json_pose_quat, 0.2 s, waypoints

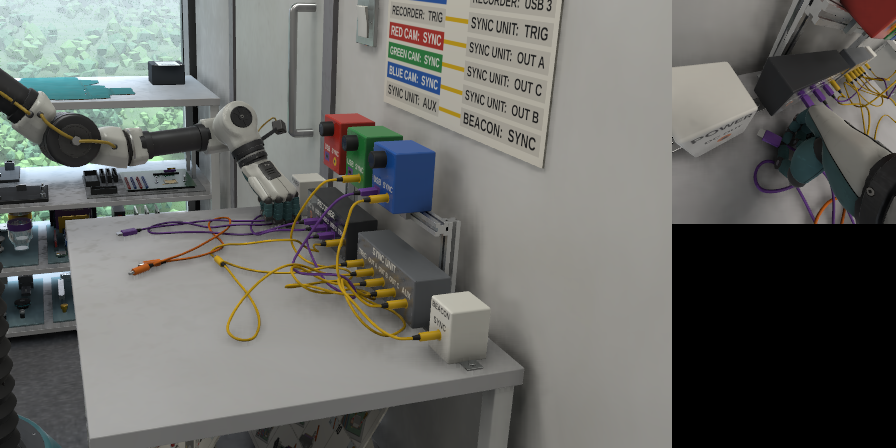R 602 -420 -5, 8 8 -99, 17 -98 -6, 0, tips 18 38 106, 19 54 106, 7 43 73, -10 41 65, -22 39 58. Base. Camera -246 -1630 494, 60 73 -31, 78 -63 3
{"arm": {"position": [0.602, -0.420, -0.005], "rotation": [0.036, -0.995, -0.085, -0.043], "gripper": 0.000, "thumb": [0.018, 0.038, 0.106], "index": [0.019, 0.054, 0.106], "middle": [0.007, 0.043, 0.073], "ring": [-0.010, 0.041, 0.065], "little": [-0.022, 0.039, 0.058]}, "base": [0.000, 0.000, 0.000]}

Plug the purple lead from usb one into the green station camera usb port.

{"arm": {"position": [0.601, -0.419, -0.010], "rotation": [0.039, -0.995, -0.085, -0.040], "thumb": [0.019, 0.048, 0.100], "index": [0.020, 0.046, 0.102], "middle": [0.007, 0.043, 0.070], "ring": [-0.010, 0.041, 0.062], "little": [-0.020, 0.039, 0.056]}}
